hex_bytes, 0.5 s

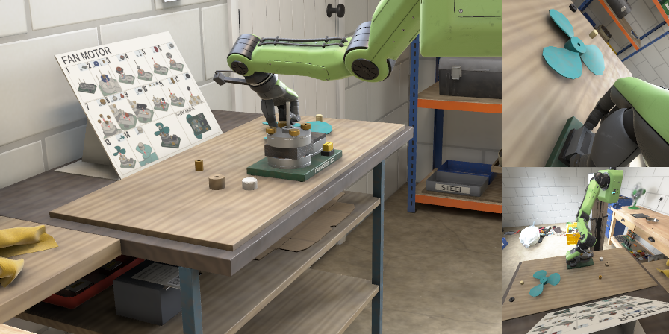R 58 431 1657, 18 97 -14, 50 3 86, 17, tips 15 25 124, 15 69 125, 7 45 62, -10 44 56. Base. Camera 491, -1 29 96, 100 4 0

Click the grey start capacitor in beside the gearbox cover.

80B80183280980C80BFB5800800800800800800800800800800800800800800800
